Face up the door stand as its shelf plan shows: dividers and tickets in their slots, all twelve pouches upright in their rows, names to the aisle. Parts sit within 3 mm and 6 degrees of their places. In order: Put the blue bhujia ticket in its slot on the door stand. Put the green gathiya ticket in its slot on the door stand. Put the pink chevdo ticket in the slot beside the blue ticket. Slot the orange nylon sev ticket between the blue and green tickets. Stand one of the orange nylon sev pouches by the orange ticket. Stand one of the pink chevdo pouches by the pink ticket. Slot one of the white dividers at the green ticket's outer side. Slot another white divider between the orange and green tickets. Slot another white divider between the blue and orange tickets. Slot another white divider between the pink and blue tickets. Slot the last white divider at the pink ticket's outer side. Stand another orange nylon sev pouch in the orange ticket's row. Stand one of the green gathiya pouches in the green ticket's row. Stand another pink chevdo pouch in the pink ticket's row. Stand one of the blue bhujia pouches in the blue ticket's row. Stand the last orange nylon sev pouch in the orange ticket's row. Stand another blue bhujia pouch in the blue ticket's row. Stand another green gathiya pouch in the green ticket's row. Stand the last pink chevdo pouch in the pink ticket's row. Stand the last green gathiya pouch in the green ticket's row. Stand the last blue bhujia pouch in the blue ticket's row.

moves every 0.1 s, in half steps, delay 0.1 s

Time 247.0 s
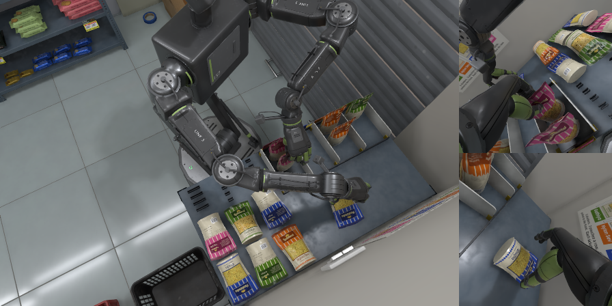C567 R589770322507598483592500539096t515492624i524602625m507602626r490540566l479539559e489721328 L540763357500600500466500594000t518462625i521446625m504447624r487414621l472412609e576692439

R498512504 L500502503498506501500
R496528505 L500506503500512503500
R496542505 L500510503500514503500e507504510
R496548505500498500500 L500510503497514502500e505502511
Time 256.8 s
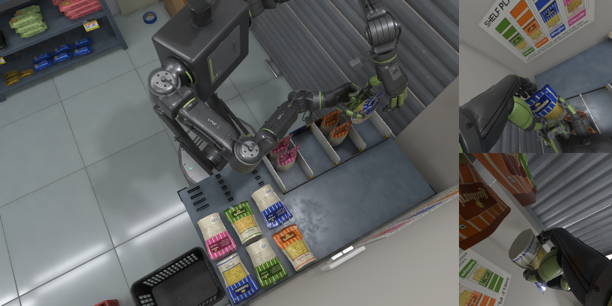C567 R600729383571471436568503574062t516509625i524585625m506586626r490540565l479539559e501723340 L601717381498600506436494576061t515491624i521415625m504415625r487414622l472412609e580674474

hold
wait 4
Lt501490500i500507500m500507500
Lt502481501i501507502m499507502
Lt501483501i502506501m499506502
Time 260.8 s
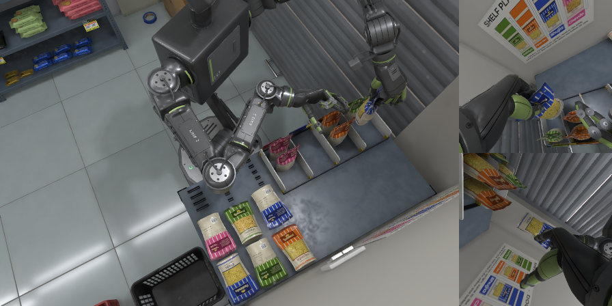C567 R568721366566519427574502567095t515491624i524601626m506603626r490540566l479539560e480715320 L601715381498600505436494576001t518463625i521446625m504447624r487414622l472412609e580673474

R463510384538508530500 L440454501497514500500e489474508
R468514384537510528500 L411476499497522500500e492482513
R471520381537510528500 L397510499497526500500
R473524385536508526500 L396540497494526499500
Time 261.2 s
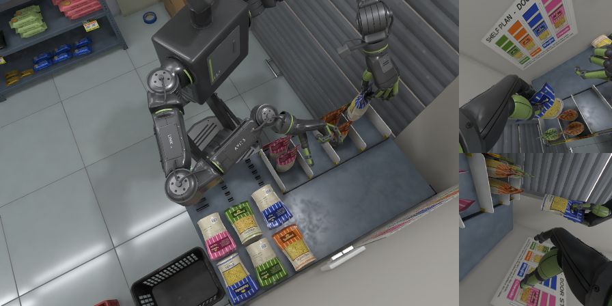C567 R560725340553552433578501562095t515491624i524601626m506603626r490540566l479539560e458708311 L588707381499600504444496583001t518463625i521446625m504447624r487414622l472412609e578669476

R475530383537508525500 L404570499496524501500
R476534385537508525500 L420590500497520500500
R478540388536508524500 L437602500498516501500e513530491
R481546392535508522500 L452608502498512501500e514534488
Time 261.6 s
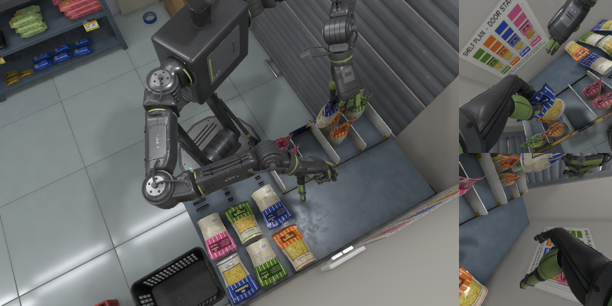C567 R554732315536577448582501558095t515491624i524601626m506603626r490540566l479539560e446706309 L568720380500600502460499592001t518463625i521446625m504447624r487414622l473412609e580673476

R480554394535508522500 L467606501498508501500e514540485
R481562399532506522500 L480598502498504501500
R484574407530506518500 L489584505498502501500
R486582417525506514500 L493570507
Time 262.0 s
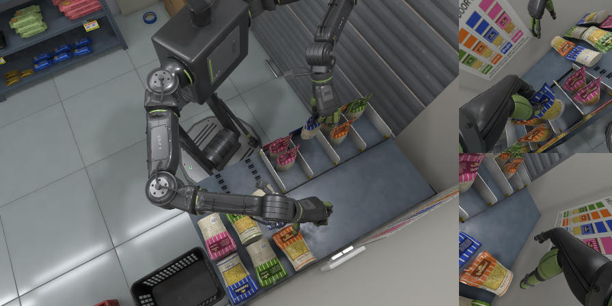C567 R550744292520593469585500553095t515491624i524601626m506603626r490540566l479539560e449709309 L560743380500600501466499594001t518462625i521446625m504447624r487414622l473412609e582681473

R489586435518506512500 L495562511
R491582455513504508500 L495560513
R493568476506502505500 L495552513e506526501
R496550491 L495540511
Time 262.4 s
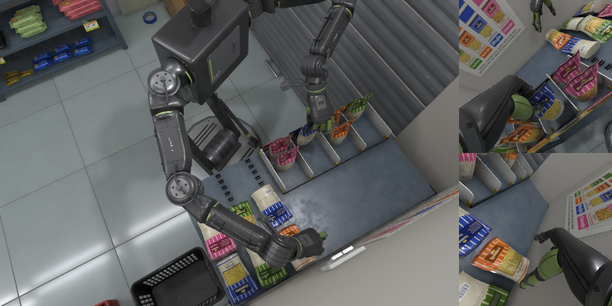C567 R547763278510598484586499551095t515491624i524601626m506603626r490540566l479539560e461716312 L559757382499600500466499594001t518462625i521446625m504447624r487414622l473412609e585690472

R498528497 L495524506
R499512498
R498502501
L500500503
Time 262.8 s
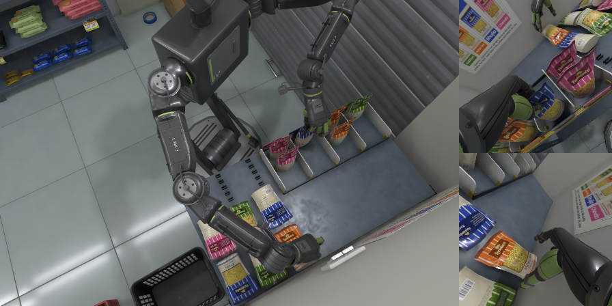C567 R547770277509598485586500550095t515491624i524601626m506603626r490540566l479539560e463719313 L558763383499600500466500594001t518462625i521446625m504447624r487414622l473412609e585693472

hold
hold
hold
R501498504
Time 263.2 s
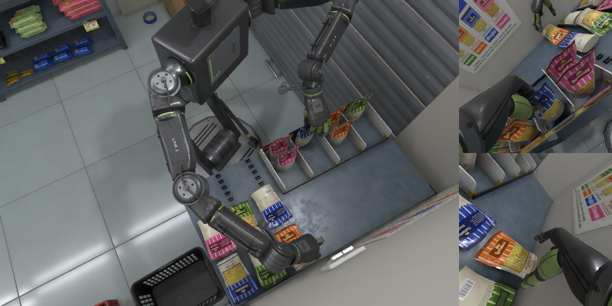C567 R547770277509598484586500550095t515491624i524601626m506603626r490540566l479539560e463719313 L558763383499600500466499594001t518462625i521446625m504447624r487414622l473412609e585693472

hold
hold
hold
hold
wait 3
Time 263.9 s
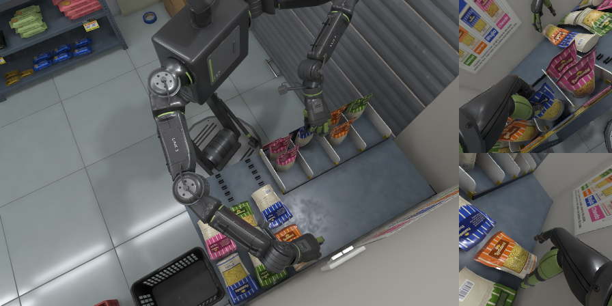C567 R547770277509598484586500550095t515491624i524601626m506603626r490540566l479539560e463719313 L558763383499600500466499594001t518462625i521446625m504447624r487414622l473412609e585693472

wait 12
R498502501 L498500501500502500500
R498512504 L500502503500506500500
R496526505500502500500 L501504502500510500500
R496540505 L501506502500512500500
R496548505 L500508500500512500500
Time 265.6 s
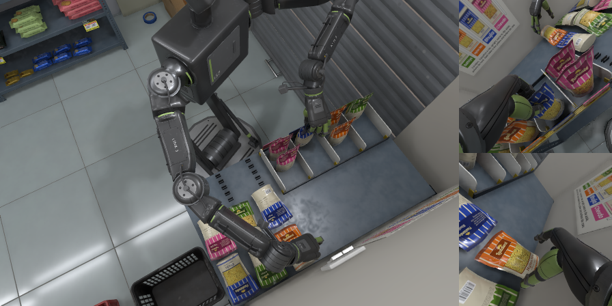C567 R547773277509598484587500550095t515491624i524601626m506603626r490540566l479539560e463720314 L559764383499600500470499595001t518462625i521446625m504447624r487414622l473412609e585693473

R496550505e506516505 L500508500500512500500
R498546504 L501506502499512498500
R500538503 L501510502497508500500
R500528503 L498514501498504501500
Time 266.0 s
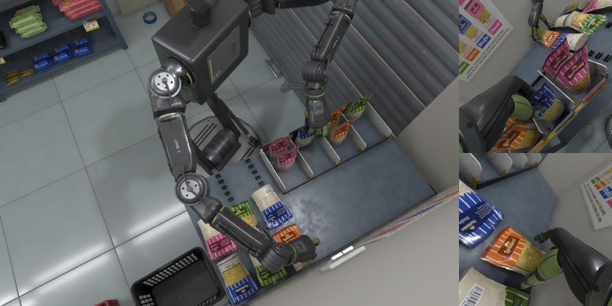C567 R546784278509598484587500549095t515491624i524601626m506603626r490540566l479539560e464724315 L559765383500600500479500598001t518462625i521446625m504447624r487414622l473412609e585694474

R498514501
L498502501
hold
hold
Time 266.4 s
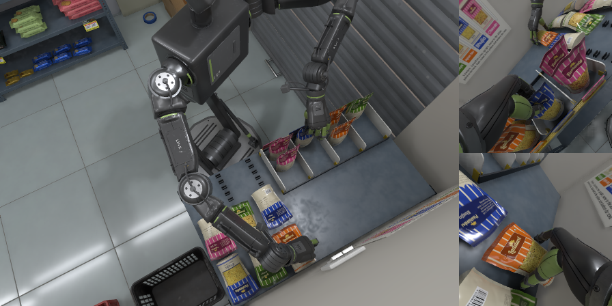C567 R546788278509598484587500549095t515491624i524601626m506603626r490540566l479539560e465726316 L559767383499600500481500598001t518462625i521446625m504447624r487414622l473412609e585695474

R498500501
hold
hold
hold
